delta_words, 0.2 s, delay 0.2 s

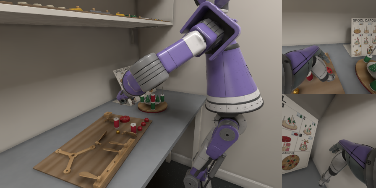R 184 329 1429, -5 91 42, -12 -42 90, 96, tips 15 -12 123, 21 106 124, 4 106 125, -13 107 122. L -88 367 905, 23 83 50, 91 -1 -41, 27, tips 15 -18 125, 15 -76 126, 6 -43 74, -10 -41 66. Base. Camera 501, -1 33 94, 100 4 0

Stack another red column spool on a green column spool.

R right 0 tipaway 0t500500500i500500500r500500500 L left 61 down 29 near 58 tipaway 1 ccw 13 close 1t500500500i500501500m500500500r500500499 B500500500
